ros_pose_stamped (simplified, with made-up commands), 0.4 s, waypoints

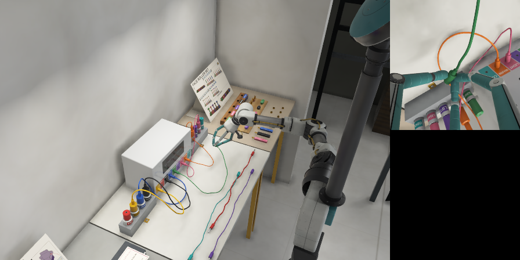R 657 -498 970, 51 21 -84, 65 54 53, 6, tips 0 -20 198, 4 2 199, -3 1 199. Base. Camera -9 978 2341, 37 -69 -62, -88 -47 0
pose: {position: {x: 0.6573, y: -0.4976, z: 0.9703}, orientation: {x: 0.428, y: 0.857, z: 0.218, w: 0.186}}
gripper: {position: 0.0056}
thumb: {thumb_x: 0.0000, thumb_y: -0.0199, thumb_z: 0.1977}
index: {index_x: 0.0041, index_y: 0.0016, index_z: 0.1993}
middle: {middle_x: -0.0029, middle_y: 0.0014, middle_z: 0.1992}
base: {forward: 0.0000, left: 0.0000, turn_left: 0.000}

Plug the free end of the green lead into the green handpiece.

pose: {position: {x: 0.6658, y: -0.4973, z: 1.0113}, orientation: {x: 0.559, y: 0.761, z: 0.297, w: 0.141}}
gripper: {position: 0.0290}
thumb: {thumb_x: 0.0000, thumb_y: 0.0007, thumb_z: 0.1913}
index: {index_x: -0.0261, index_y: -0.0154, index_z: 0.1822}
middle: {middle_x: 0.0273, middle_y: -0.0155, middle_z: 0.1821}
